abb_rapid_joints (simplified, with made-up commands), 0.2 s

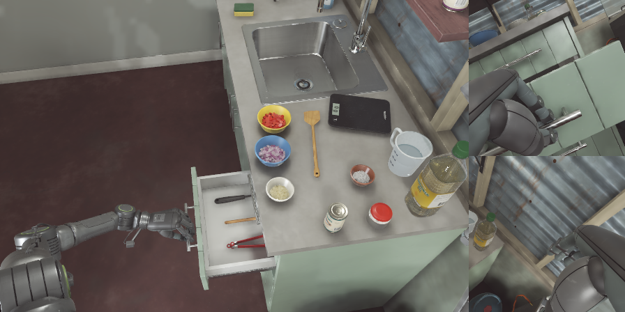R joints 113 6 44 12 -116 27, 734 34 884, 0 0 -100, 100 0 0, 114, tips 18 -13 147, 25 124 148, 5 125 149, -15 125 145, -33 123 122. L joints -21 41 65 153 -50 -115, 361 566 36, 51 -35 -78, -78 18 -59, 0, tips 18 -45 148, 25 -63 150, 5 -59 147, -14 -56 144, -33 -65 130. Torso joints 760. Camera 340 -41 1300, 20 57 -80, 93 -36 -3
T_ROB_R: MoveAbsJ [113.0,5.8,44.2,11.7,-116.1,26.9], v10, fine, tool0;
T_ROB_R: g_MoveTo 114.2;
T_ROB_R: Set_thumb [17.7,-12.6,147.0];
T_ROB_R: Set_index [25.1,124.1,148.4];
T_ROB_R: Set_middle [4.7,124.6,149.1];
T_ROB_R: Set_ring [-14.9,125.1,144.7];
T_ROB_R: Set_little [-33.4,122.9,122.4];
T_ROB_L: MoveAbsJ [-20.6,41.0,65.1,153.4,-49.9,-114.8], v10, fine, tool0;
T_ROB_L: g_MoveTo 0.0;
T_ROB_L: Set_thumb [17.6,-45.1,147.8];
T_ROB_L: Set_index [25.5,-62.7,150.4];
T_ROB_L: Set_middle [4.7,-58.8,147.2];
T_ROB_L: Set_ring [-14.4,-56.3,144.5];
T_ROB_L: Set_little [-32.6,-64.7,130.1];
Set_torso [760.4];

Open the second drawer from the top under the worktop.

T_ROB_R: MoveAbsJ [113.0,5.8,44.1,11.6,-116.0,26.9], v10, fine, tool0;
T_ROB_L: MoveAbsJ [-25.3,42.8,66.7,154.9,-50.5,-115.3], v200, fine, tool0;
T_ROB_L: Set_thumb [20.7,-76.1,134.5];
T_ROB_L: Set_index [22.9,-40.2,141.0];
T_ROB_L: Set_middle [4.9,-57.2,146.3];
T_ROB_L: Set_ring [-13.8,-53.4,143.1];
T_ROB_L: Set_little [-30.8,-61.9,129.2];
